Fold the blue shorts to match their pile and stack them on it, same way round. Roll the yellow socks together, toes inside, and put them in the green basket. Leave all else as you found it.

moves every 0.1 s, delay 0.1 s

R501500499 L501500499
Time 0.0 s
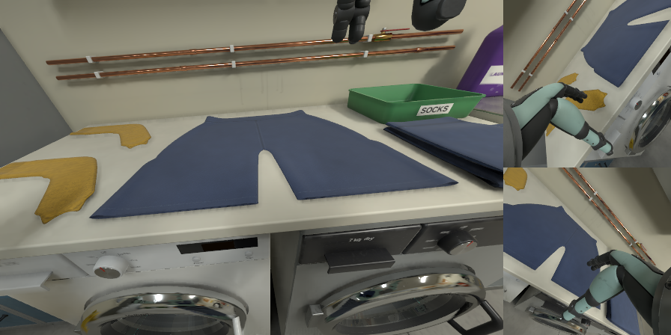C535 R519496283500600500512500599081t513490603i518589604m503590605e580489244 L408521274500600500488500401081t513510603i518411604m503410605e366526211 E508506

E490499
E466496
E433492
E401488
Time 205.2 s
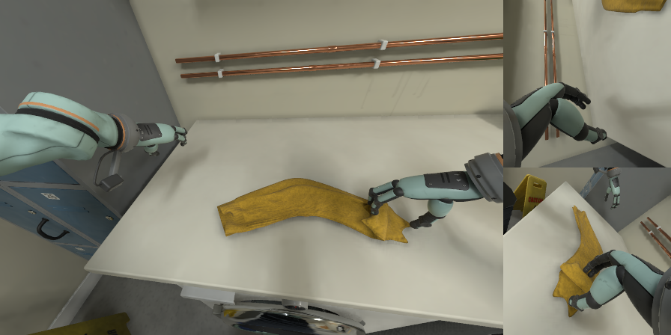C543 R560574291495600504415494553044t513510604i518567605m504567605e627556227 L444556335469576557416507446052t513493605i518428606m503429605e375525259 E515524

R500507499501501503500t500504500i500496500m500496500
R500507498501500502500t500504500i500496500m500496500
R500506499501500501500t500504500
R500504499501500501500t501509499i500494499m500497499
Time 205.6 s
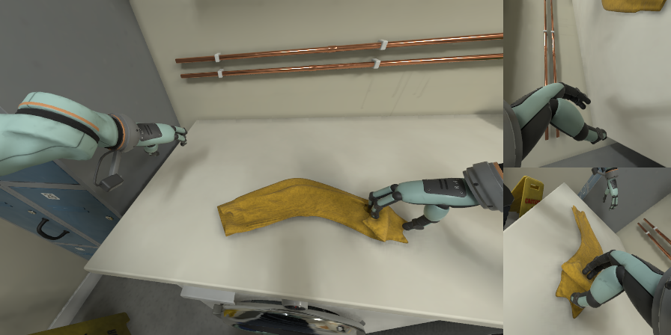C543 R560576291492600505416490553036t513514604i518563605m504563605e627559225 L444556335469576557416507446052t513493605i518428606m503429605e375525259 E515524

Rt500501500i500499500m500499500
Rt500507499i500495499m500497499
Rt500498501i500502501m500501501
Rm500501500
hold
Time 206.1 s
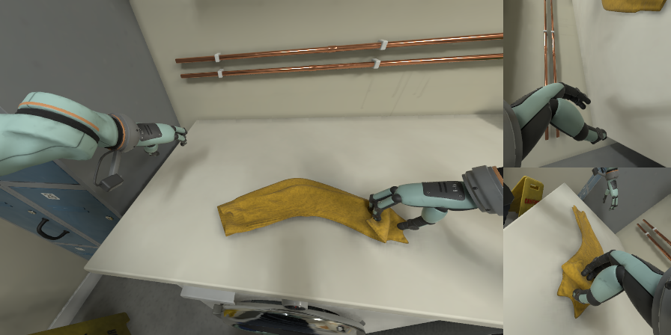C543 R560577291491599506416489553031t513518605i518561606m504562605e627559224 L444556335469576557416507446052t513493605i518428606m503429605e375525259 E515524

Rt500498500
R500501499
R500502499
R500503499
hold
R500502499
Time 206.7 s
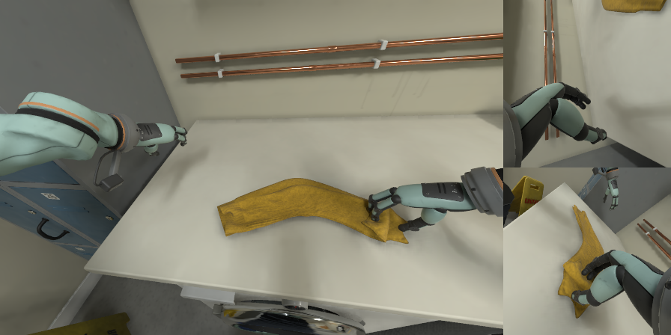C543 R560578291491599506416489553032t513517605i518561606m504562605e627560224 L444556335469576557416507446052t513493605i518428606m503429605e375525259 E515524

R500503499
hold
R500503500
hold
R500502499m500500501
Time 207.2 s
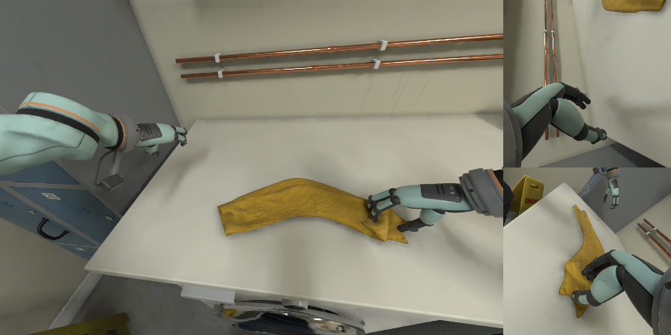C543 R560578291491599506416489553032t513517604i518561605m504562605e627560224 L444556335469576557416507446052t513493605i518428606m503429605e375525260 E515524

Ri500501499
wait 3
Rt500501500m500499500
R499502500500500501500t500509499i500496500m500497499
R498502500t500502500i500499501m500497500
R498502500501500501500t500502500i500497501
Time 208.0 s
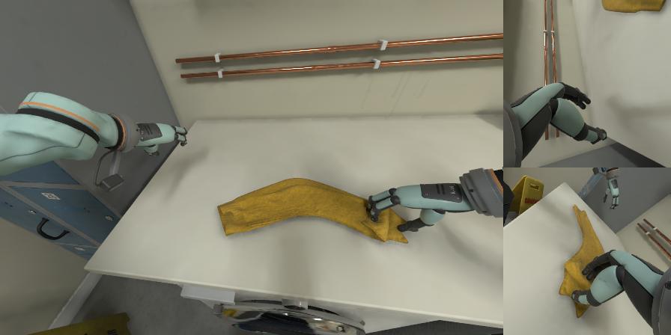C543 R560578291490599506416489553027t513520604i518560605m504560605e627560224 L444556335469576557416507446052t513493605i518428606m503429605e375525260 E515524

R498502500501500501500t500501500i500497500m500497500
R498502500501500502500t500506499i500497499m500498499
R498502501t501516496i500491498m500495499
R499502501501500502500t500502500i500497500m500497500
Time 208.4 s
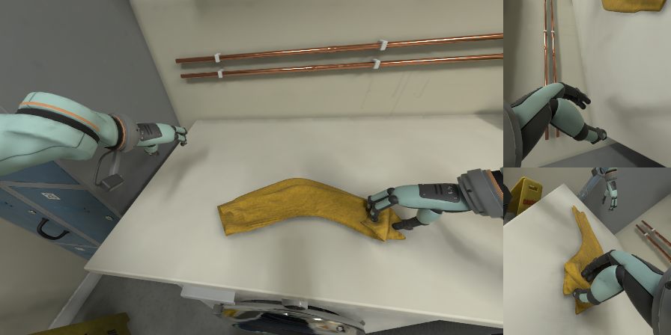C543 R559578292488599507416486552021t513524604i518557605m504557604e627562224 L444556335469576557416507446052t513493605i518428606m503429605e375525260 E515524

R499502500501500502500t500500501i500498501m500497501
R499501499501500502500i500502501m500501501
R499501500502500502500t501508498i500495499m500498500
R498502500502500503500t500500501i500497501m500497501
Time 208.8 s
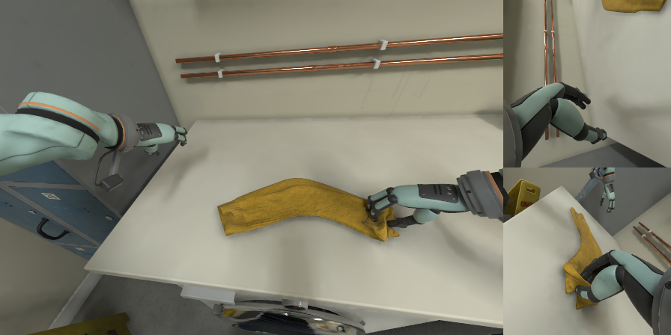C543 R558578292485598509416483552014t513527604i518554605m504554605e627563224 L444556335469576557416507446052t513493605i518428606m503429605e375525260 E515524

R498502500502500504500t501506498i500495499m500497499
R499501500503500504500t499497502i500500501m500500501
R499502500502500503500t500501501i500497500m500496500
Rt500506499i500495499m500498500
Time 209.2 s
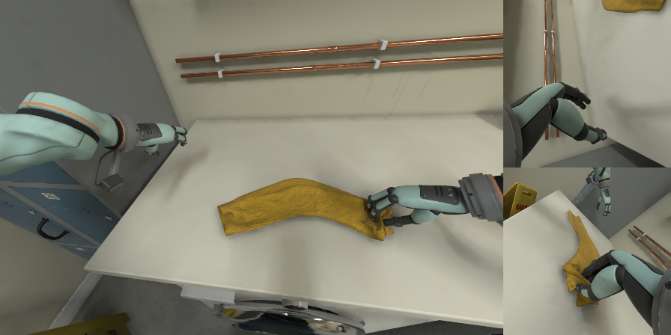C543 R557578293480597513418476551008t513530604i518550605m504551605e627566222 L444556335469576557416507446052t513493605i518428606m503429605e375525260 E515524

Rt500499500i500498500m500499500
Rt500503500i500495500m500495500
Rm500496500
Ri500494500m500495500
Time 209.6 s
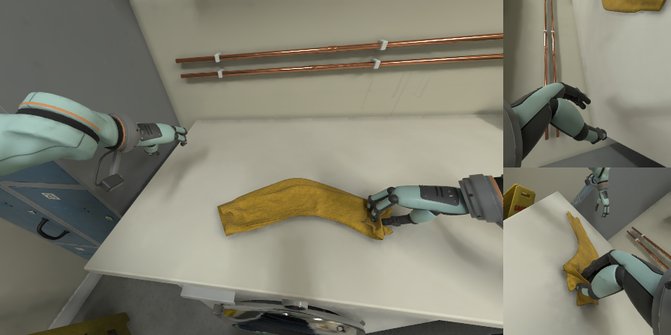C543 R557578293479597513418475551004t513532604i518548606m504549605e627566222 L444556335469576557416507446052t513493605i518428606m503429605e375525260 E515524

Rt500504500i500493499m500494499
Rt500505500i500492498
Rt500504499i499495498m500497499
Rt501518493i498486494m500493496
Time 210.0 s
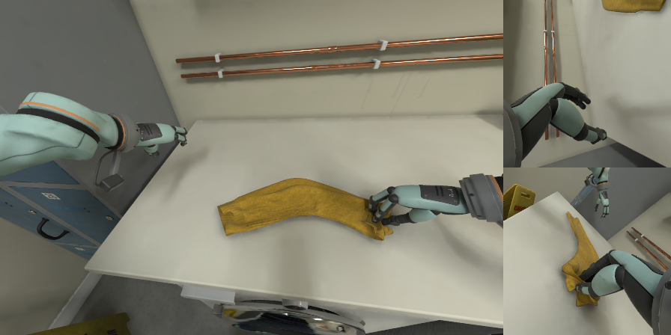C543 R557578293479597513418475551003t513531606i518546606m503547606e627566222 L444556335469576557416507446052t513493605i518428606m503429605e375525260 E515524

R501503499t503531484i497476489m501488494
R501502499t505539476i497470483m501484491
Rm501485492
hold
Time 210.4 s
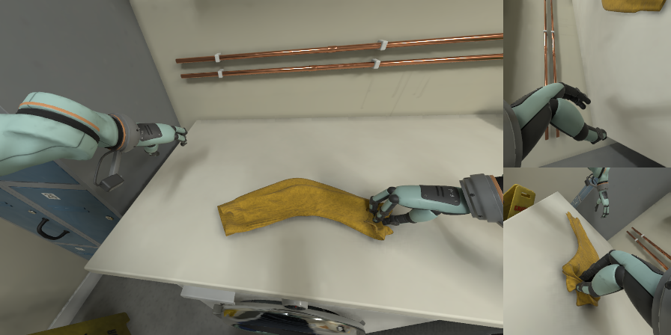C543 R557578293479597513418475551001t513532605i518544606m505546606e627566222 L444556335469576557416507446052t513493605i518428606m503429605e375525260 E515524

hold
hold
R499500500499500498500
R499499501498501496500
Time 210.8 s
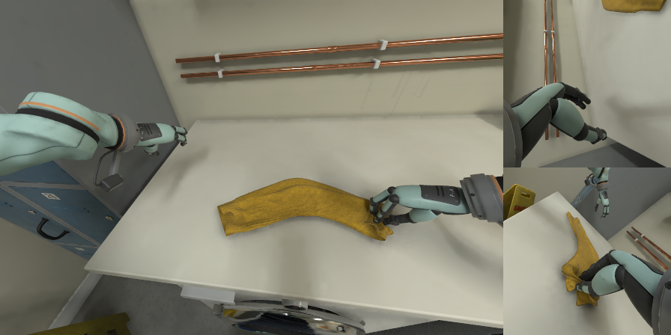C543 R557578293481597512417478552001t513532605i518544606m506546606e627565223 L444556335469576557416507446052t513493605i518428606m503429605e375525260 E515524

R498497501497501494500
R496495502495500492500
R495494503494499490500
R495494503493500489500
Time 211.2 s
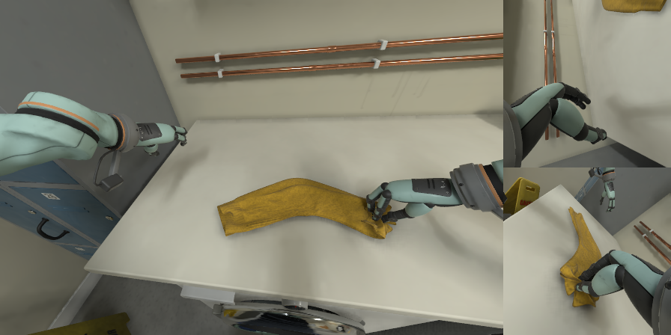C543 R556576294492600505416490553000t513532605i518544606m506546605e625559230 L444556335469576557416507446052t513493605i518428606m503429605e375525259 E515524

R494494503493500488500
R494495503493500488500
R494496503493500488500
R493497503493500487500
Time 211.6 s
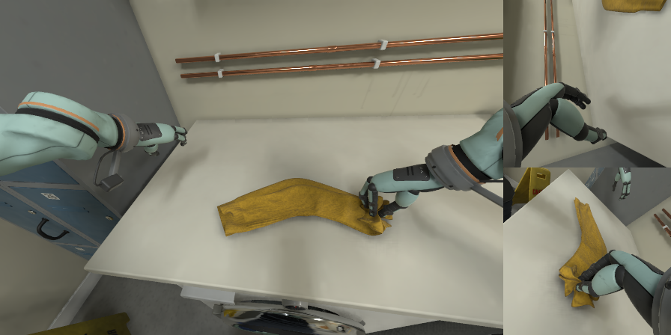C543 R554574295511599494416512553000t513532605i518544606m506545605e621551241 L444556335469576557416507446052t513493605i518428606m503429605e375525259 E515524

R492497504493500487500
R492497504493500488500
R493498503493500488500
R493499503493500488500
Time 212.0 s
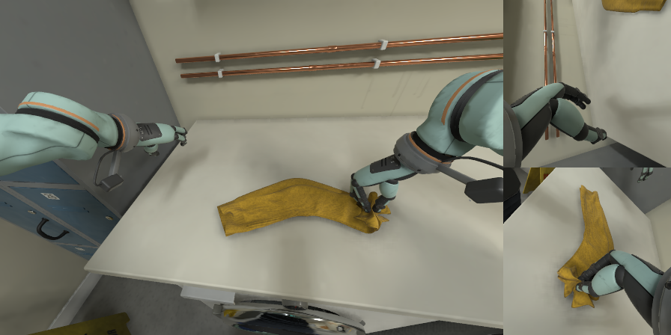C543 R552572297529594482421534550000t513532605i518544606m506545605e613543251 L444556335469576557416507446052t513493605i518428606m503429605e375525259 E515524

R492500504493500488500
R492500504493500488500t505539476
R493501503493500488500
R493502503493500488500
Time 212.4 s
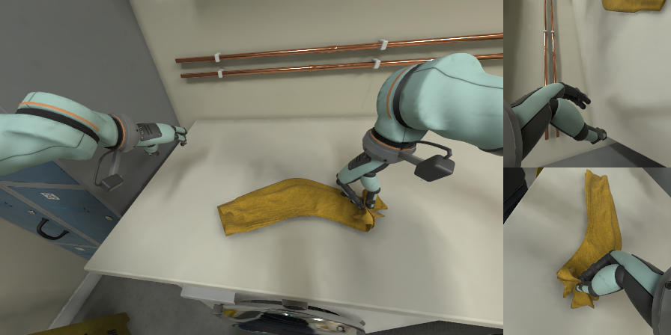C543 R549572299546584472429554545000t513532605i518544606m506545605e604536260 L444556335469576557416507446052t513493605i518428606m503429605e375525259 E515524

R493502503493500488500
R493503503493500488500
R493503504493500488500
R493504503493500489500
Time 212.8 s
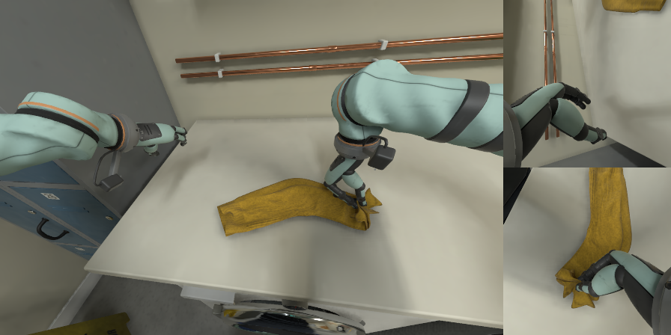C543 R546573300561570462441572537000t513532605i518543606m506545605e593530267 L444556335469576557416507446052t513493605i518428606m503429605e375525259 E515524

R494504502494500490500
R496503502495500492500
R497503501496499494500
R498502500498499495500
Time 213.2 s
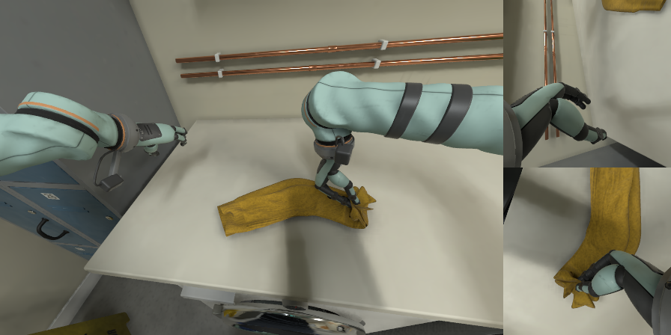C543 R544574301569558457451582530000t513531605i518543606m506545605e584527271 L444556335469576557416507446052t513493605i518428606m503429605e375525259 E515524

R498501500
hold
R501500499500500500500
R501500499
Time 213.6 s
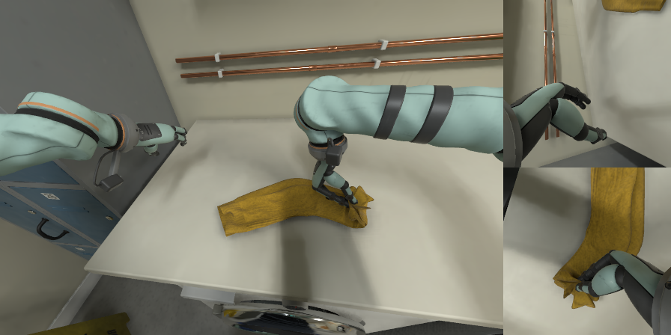C543 R544574302571556457453583530000t513531605i518543606m506545605e582527271 L444556335469576557416507446052t513493605i518428606m503429605e375525259 E515524

hold
Rt505538477i497473484
Rt503531484i498479489m499490495
Rt501515494i499493496m498497498
Rt500502499i500502499m498501500
Rt500501499i500503499m498502500
Ri500503499m498501500
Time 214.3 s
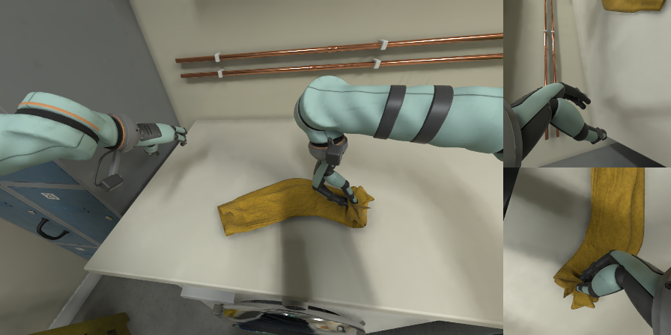C543 R544574302571556457453583530003t513531605i518546605m504547605e582527271 L444556335469576557416507446052t513493605i518428606m503429605e375525259 E515524

Rt500500499i500503499m499502500
R500499498m499502500
Rt500498499i500504500m500504500
R501498499t500497500i500503501
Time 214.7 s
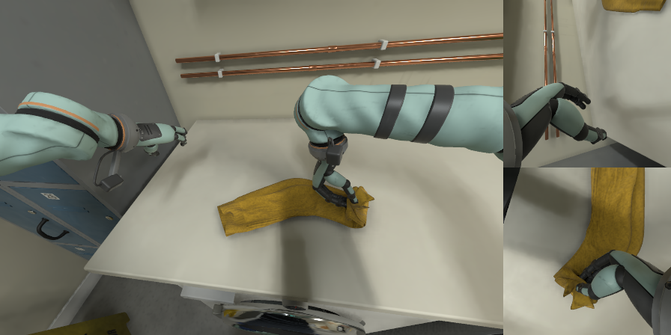C543 R544574302571556457453583530006t513530604i518549604m503549605e583526271 L444556335469576557416507446052t513493605i518428606m503429605e375525259 E515524

R501498499t500496500i500503501m501503500
R501498499t500496501i500503501m501503500
R500497499t500496501i500502500m500503500
R496496501501500502500t500495500i500504500m500505500
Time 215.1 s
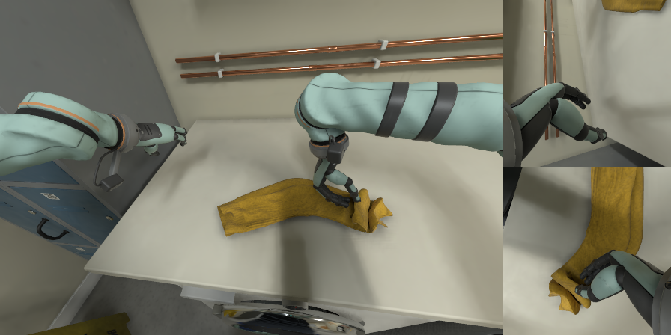C543 R544573302571556457453583530014t513526605i518553606m504553605e582525271 L444556335469576557416507446052t513493605i518428606m503429605e375525259 E515524

R491496504501501503500t500498500i500502500m500502500
R488496507501501503500t500495500i500505500m500505500e491505505
R487496507502500504500t500498500i500502500m500502500
R492494504505500507500t500493500i500506500m500506500
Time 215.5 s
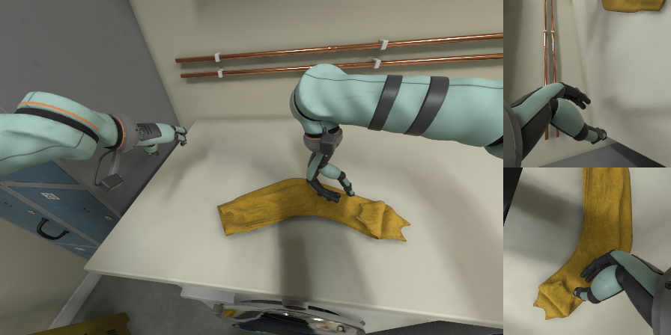C543 R539571305566562458447579533023t512522605i518557605m503557605e580526272 L444556335469576557416507446052t513493605i518428606m503429605e375525259 E515524

R498491500507500511500t500498500i500501500m500501500
R501490498508500513500t500493500i500506500m500506500
R502489498508500513500t500499500i500501500m500501500
R502489498508500513500t500493500i500507500m500507500
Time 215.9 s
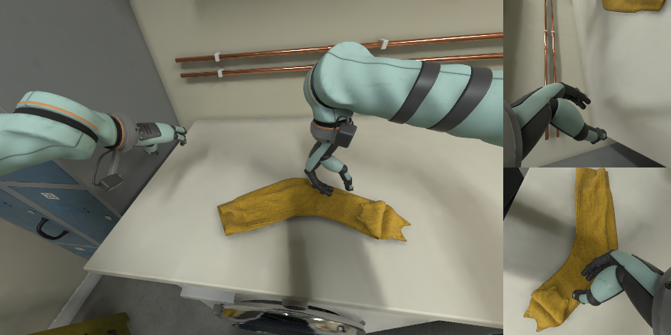C543 R538567305555576466435565540032t512517605i518562606m503562605e588529269 L444556335469576557416507446052t513493605i518428606m503429605e375525259 E515524

R502491498508500514500t500499500i500501500m500501500
R503493498508500514500t500493500i500507500m500506500
R503496497508500513500t500499500i500501500m500501500
R504498496508500513500t500493500i500507500m500507500
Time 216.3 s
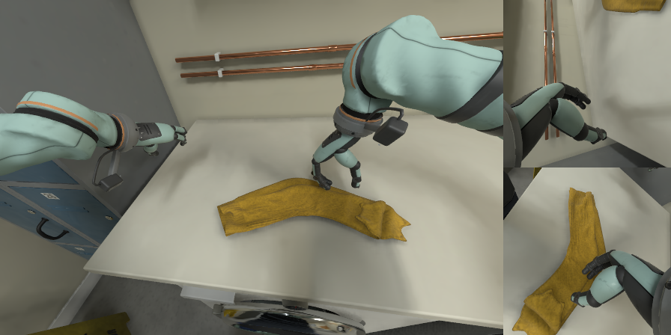C543 R539564305537590476424544547041t512512605i518566606m503566605e598534265 L444556335469576557416507446052t513493605i518428606m503429605e375525259 E515524

R506498495508500513500t501499500i500501500m500501500
R508499494508500512500t501493500i500506500m500506500
R509499494507500512500t500498500i500501500m500502500e521522484
R510499494507500512500t500493500i500507500m500507500
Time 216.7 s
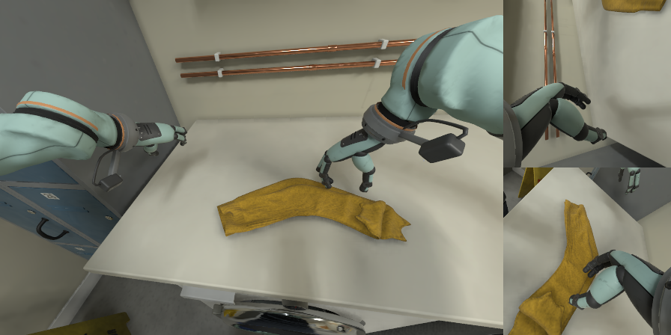C543 R541564303519597488417522552050t513508605i518571606m503571605e607542258 L444556335469576557416507446052t513493605i518428606m503429605e375525259 E515524

R510500493506500511500t500498500i500502500m500502500
R509500493505500510500t500493500i500507500m500507500
R507500494505500508500t500497500i500503500m500503500
R506501496504500506500t500493500i500507500m500507500
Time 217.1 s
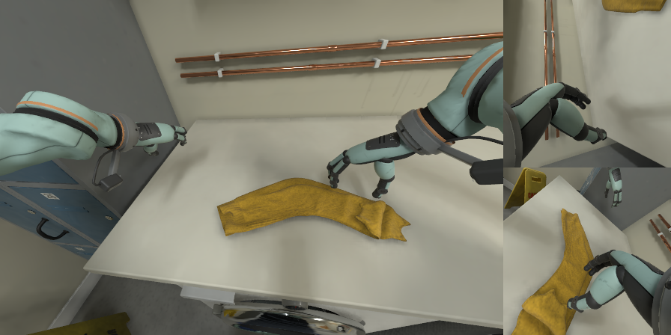C543 R544563301504600498415505553061t513503605i518576606m503576606e615549250 L444556335469576557416507446052t513493605i518428606m503429605e375525259 E515524

R504500497502500504500
R502500498501500502500
hold
hold
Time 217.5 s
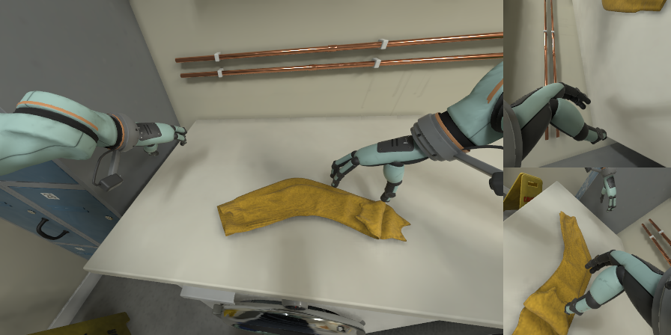C543 R546564301500600500415500553070t513498605i518581606m503581606e616551248 L444556335469576557416507446052t513493605i518428606m503429605e375525259 E515524

hold
R503500497t500502500 L504500499499501500500
R506500495501500501500t500511501i499494501m500496500 L508500498498503500500i500501500
R509499493501500502500t500502500i500498500m500498500 L512499497497504500500t500496500i500503500m500502500
R512499492501500503500t500509501i500494501m500496500 L514499497497505500500t499500500i500501500m501500500
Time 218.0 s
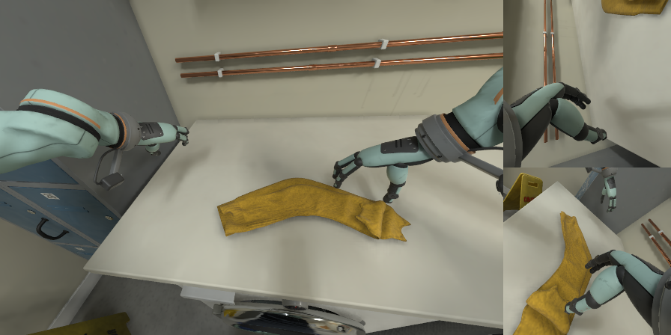C543 R548563299498600501415498553062t513504605i518577606m503578606e618551245 L447556334471578556414505449051t513493605i518429606m503429605e376523261 E515524

R515499490502500503500t500497499i500503499m500498500 L516500497497506500500t500496500i500503500m500502500
R516500489502500503500t500501499i500500499m500496500 L518500496496507499500t500502500i500499500m500499500
R517500488502500503500 L520499496495508499500t500501500
R518500488502500503500t500503500i500497500m500496500 L522500495495508500500t500501500i500499500m500499500
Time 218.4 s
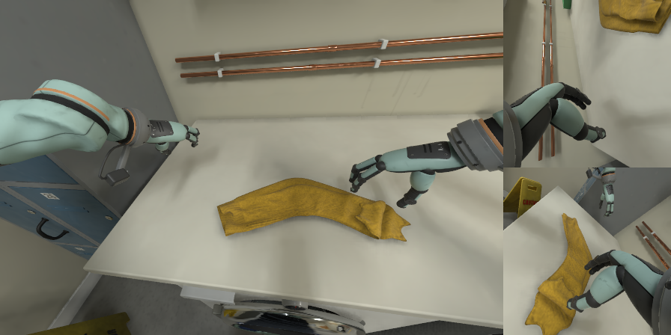C543 R555563295493600504416492553060t513504605i518577605m503575606e624553235 L455556333478582554409503458050t513492605i518430606m503429605e379520266 E515524

R519500488501500503500i500496500 L525500494494509500500
R519500487501499503500t500504500i500495500m500496500 L528500494493510499500t500499500m500501500
R519500487502499503500 L530500493493511499500t500495500i500503500m500502500
R519501487502500502500t500503500i500496500m500496500 L531501492493512499500t500499500i500501500m500501500
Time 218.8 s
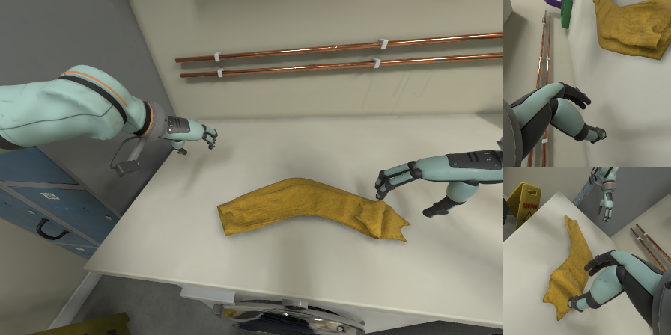C543 R563563289488599507416487552052t513508605i518573605m503571606e628553223 L468556331486587548404500472049t513491605i518430606m503430605e386516273 E515524

R519502487501500502500t500503500i500495500e506503475 L532501491492512500500t500495500i500504500m500502500e521487517
R520503487501500502500t500508500i500494500m500497500e505505475 L534500491492512499500t500501500i499500500m500501500
R521505486501500503500t500501500i500499500 L535500491492513499500
R521506486501500503500t500504500i500495500m500495500 L534501491492513499500i500499500
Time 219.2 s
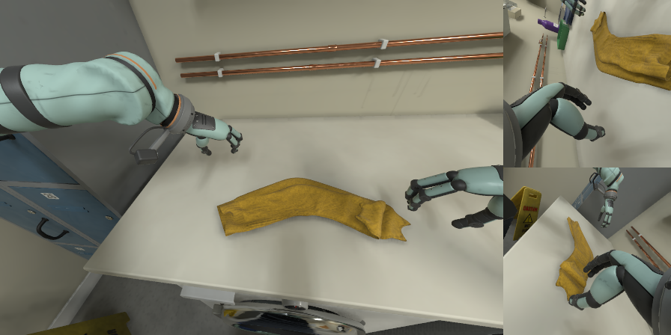C543 R571564285485598509416483552043t513512605i518568605m503568606e630555211 L481556327493592540401498488045t513489605i518432606m503431605e396511281 E515524

R522507486502500502500t500507499i500494499m500496499 L534501490492513499500
R522508486502500502500t501518496i500487498m500493498 L534502490492512499500
R520508486501500502500t500502500i500497500m500497500 L534502490492512499500t500495499i500504499m500502499
R517508488500500502500t500505499i500496500m500496500 L534502489493513500500t500499500i500501500m500501500
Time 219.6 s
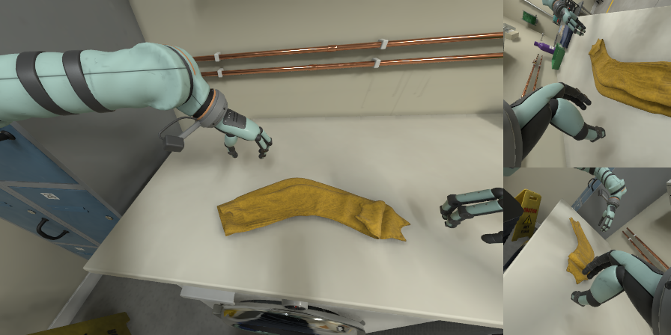C543 R581567279481597512417477551026t513522603i518559604m503563604e630560200 L497557323501596528400498508047t513490605i518431606m503431605e408511290 E515524

R513506491500500501500t499493502i500503501m500500501 L534502489494511500500t500495500i500504500m500503500e532499516
R509504493 L535502488495509501500t499500500i500500501m500500501
R504502496500500500500 L536503485496508502500i500500499m500501500
Rt500498500 L537504484496507503500i500500499m500501500
